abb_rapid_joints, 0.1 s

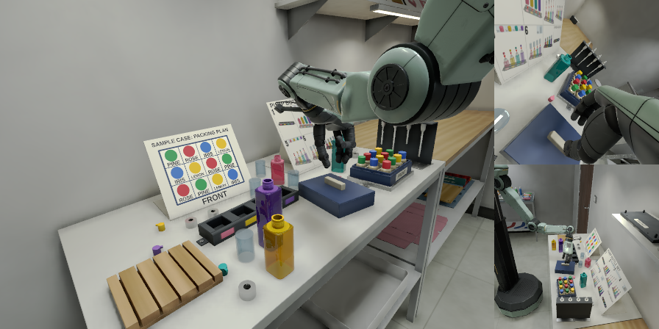R joints -4 30 67 -39 -97 68, 666 -89 121, -19 -6 -98, 29 -96 0, 41, tips 20 24 148, 31 84 150, 8 84 150, -13 48 80. Torso joints 786. Base. Camera 22 320 378, 92 -21 -33, -25 -97 -7
MoveAbsJ [-3.6,29.7,67.2,-38.7,-96.5,68.4], vmax, fine, tool0;
g_MoveTo 40.9;
Set_thumb [19.6,24.2,148.5];
Set_index [30.8,84.1,150.0];
Set_middle [8.2,84.4,149.6];
Set_ring [-13.3,47.9,79.6];
Set_torso [785.8];
Set_base [0.0,0.0,0.0];

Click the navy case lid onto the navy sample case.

MoveAbsJ [-4.8,30.3,64.0,-38.6,-97.9,73.3], vmax, fine, tool0;
g_MoveTo 36.5;
Set_thumb [19.6,29.2,148.5];
Set_index [30.8,82.1,150.0];
Set_middle [8.2,82.4,149.6];
Set_ring [-13.3,48.9,78.6];
